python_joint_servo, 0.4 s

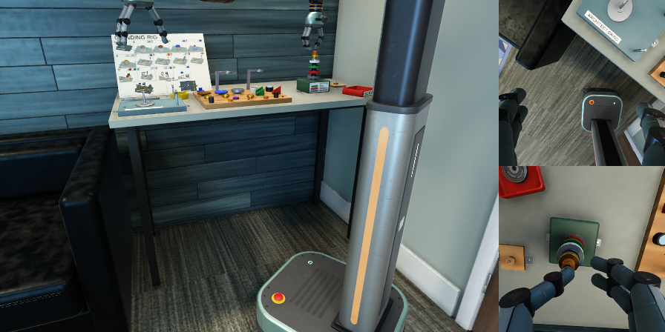R joints 6 54 78 -125 88 105, 430 -565 1051, 2 2 -100, 41 91 3, 19, tips 0 -17 144, 12 18 147, -12 19 147. L joints 32 0 84 0 -115 90, 561 242 1105, 0 0 -100, 0 -100 0, 126, tips 0 75 145, 12 -74 147, -12 -74 147. Torso joints 941. Base. Camera -300 840 1124, 57 -72 -39, -79 -62 -1
right.servo_j([0.102, 0.945, 1.369, -2.177, 1.536, 1.826])
right.gripper.move(0.019)
right.move_thumb(0.000, -0.017, 0.144)
right.move_index(0.012, 0.018, 0.147)
right.move_middle(-0.012, 0.019, 0.147)
left.servo_j([0.550, 0.005, 1.458, 0.003, -2.007, 1.569])
left.gripper.move(0.126)
left.move_thumb(0.000, 0.075, 0.145)
left.move_index(0.012, -0.074, 0.147)
left.move_middle(-0.012, -0.074, 0.147)
torso.move(0.941)
base.move(0.000, 0.000, 0.000)

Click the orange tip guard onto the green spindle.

right.servo_j([0.068, 0.997, 1.387, -2.097, 1.519, 1.834])
right.gripper.move(0.027)
right.move_thumb(0.000, -0.025, 0.148)
right.move_middle(-0.012, 0.018, 0.147)
left.servo_j([0.547, 0.004, 1.469, 0.003, -2.014, 1.569])
torso.move(0.940)
